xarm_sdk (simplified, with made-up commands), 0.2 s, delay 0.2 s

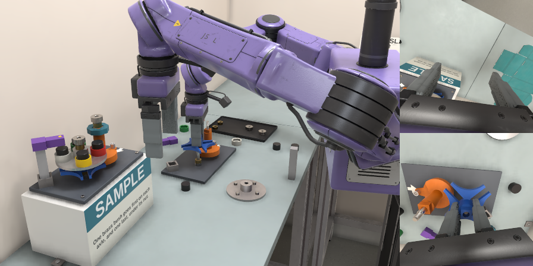R 489 -133 98, 0 0 -100, 0 100 0, 26. L 450 351 324, 0 0 -100, 0 100 0, 94. Base. Camera 239 1045 653, 18 -90 -41, -98 -20 -1
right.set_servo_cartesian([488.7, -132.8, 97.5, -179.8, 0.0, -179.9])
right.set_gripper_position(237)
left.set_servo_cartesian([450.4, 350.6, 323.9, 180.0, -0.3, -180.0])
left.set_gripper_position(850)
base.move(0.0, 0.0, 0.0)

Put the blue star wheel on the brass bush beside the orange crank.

right.set_servo_cartesian([489.0, -132.9, 85.2, -179.8, 0.1, -179.9])
right.set_gripper_position(147)
left.set_servo_cartesian([450.3, 350.5, 323.9, 179.9, -0.3, -180.0])
